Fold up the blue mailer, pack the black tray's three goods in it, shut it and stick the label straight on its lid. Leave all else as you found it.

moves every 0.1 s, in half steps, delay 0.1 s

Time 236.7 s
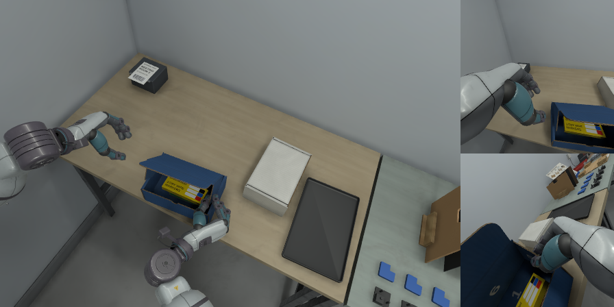C557 R503720346505530595600500495000t522543653i529562655m506564652e525713196 L437687373546589504499506400049t521477653i530408654m506407654e315694307

L551474499489522530500
L577476497490522530500
L597482493490524530500
L601488491490524530500
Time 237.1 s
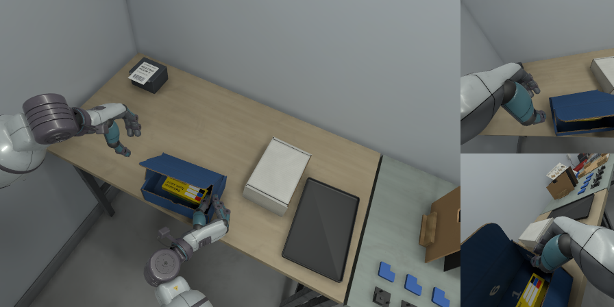C557 R503720346505530595600500494000t522543653i529562655m506564652e525713196 L445681372526596492483496402049t521477653i530408654m506407654e330687324

L602496488492520529500
L603500486492518524500
L605508482494514519500
L607514481496512513500
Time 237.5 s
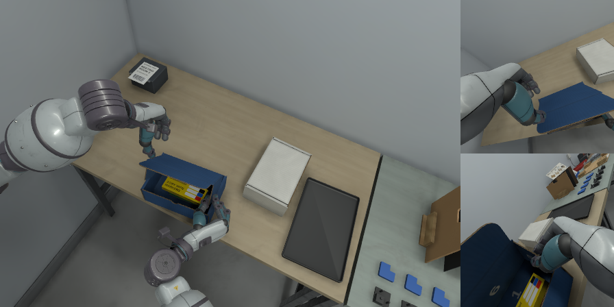C557 R503720346505530595600500495000t522543653i529562655m506564652e525713196 L464680369504599484470486406049t521477653i530408654m506407654e356681337

L608518479497510511500e605484512
L600518480498508510500e597482509
L565512487499504507500
hold
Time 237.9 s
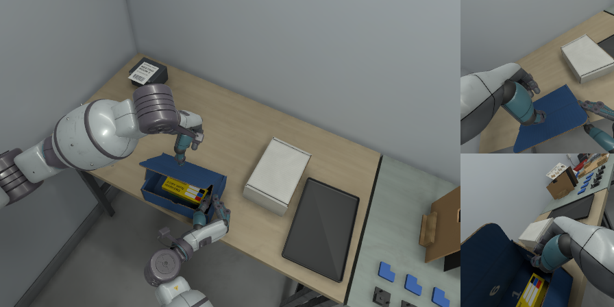C557 R503720346505530595600500495000t522543653i529562655m506564652e525713196 L485683365494598481465480409049t521477653i530408654m506407654e378678340

L501498502
hold
hold
hold
